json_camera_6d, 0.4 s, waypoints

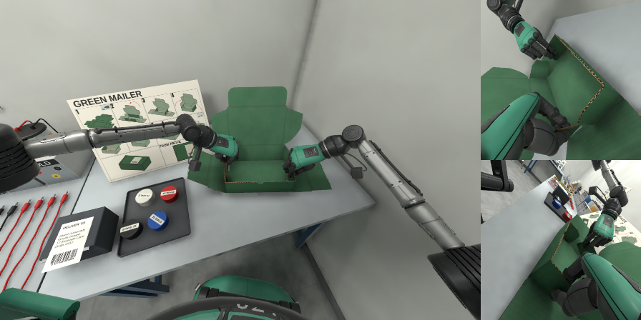R 186 50 584, -16 54 83, -99 -5 -16, 0, tips 18 40 123, 22 52 126, 5 49 124, -10 40 60, -18 32 70. L -50 3 611, -8 40 91, -100 1 -9, 0, tips 16 -39 124, 24 -50 126, 7 -51 124, -10 -42 56, -22 -41 51. Base. Head 8 42. Camera 511, -1 -67 -74
{"right": {"position": [0.186, 0.050, 0.584], "rotation": [0.049, 0.839, -0.542, -0.986, -0.045, -0.159], "gripper": 0.000, "thumb": [0.018, 0.040, 0.123], "index": [0.022, 0.052, 0.126], "middle": [0.005, 0.049, 0.124], "ring": [-0.010, 0.040, 0.060], "little": [-0.018, 0.032, 0.070]}, "left": {"position": [-0.050, 0.003, 0.611], "rotation": [0.050, 0.917, -0.396, -0.996, 0.015, -0.092], "gripper": 0.000, "thumb": [0.016, -0.039, 0.124], "index": [0.024, -0.050, 0.126], "middle": [0.007, -0.051, 0.124], "ring": [-0.010, -0.042, 0.056], "little": [-0.022, -0.041, 0.051]}, "base": [0.000, 0.000, 0.000], "head": [0.140, 0.734]}

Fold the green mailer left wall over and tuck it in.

{"right": {"position": [0.187, 0.053, 0.588], "rotation": [0.043, 0.790, -0.611, -0.986, -0.065, -0.154], "gripper": 0.000, "thumb": [0.020, 0.071, 0.105], "index": [0.018, 0.030, 0.116], "middle": [0.005, 0.035, 0.114], "ring": [-0.010, 0.040, 0.060], "little": [-0.018, 0.033, 0.070]}, "left": {"position": [-0.049, 0.028, 0.619], "rotation": [0.043, 0.987, -0.158, -0.996, 0.030, -0.089], "gripper": 0.000, "thumb": [0.020, -0.074, 0.103], "index": [0.018, -0.030, 0.115], "middle": [0.005, -0.036, 0.114], "ring": [-0.010, -0.042, 0.056], "little": [-0.021, -0.041, 0.052]}, "base": [0.000, 0.000, 0.000], "head": [0.140, 0.734]}
